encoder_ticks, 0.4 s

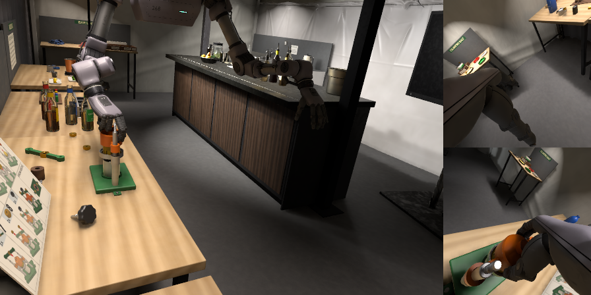R joints 1 18 99 37 -68 -35, 468 -313 166, 0 -2 -100, 82 58 -1, 64, tips 15 7 125, 24 86 125, 5 86 125, -12 43 56, -28 40 51. L joints 21 21 79 22 -64 -4, 592 425 232, 0 0 -100, -100 0 0, 96, tips 15 12 123, 26 -105 124, 5 -106 125, -16 -106 122, -40 -102 103. Torso joints 664. Base. Camera 1541 -477 548, -82 46 -35, 45 89 11
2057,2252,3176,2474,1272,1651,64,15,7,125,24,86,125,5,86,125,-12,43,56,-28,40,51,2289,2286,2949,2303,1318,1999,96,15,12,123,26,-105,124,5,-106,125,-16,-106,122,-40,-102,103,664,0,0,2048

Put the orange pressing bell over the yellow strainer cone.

2058,2244,3152,2472,1292,1634,49,18,43,119,23,69,125,5,67,122,-12,42,56,-27,40,51,2290,2286,2948,2303,1319,1999,96,15,12,123,26,-105,124,5,-106,125,-16,-106,122,-40,-102,103,665,0,0,2048
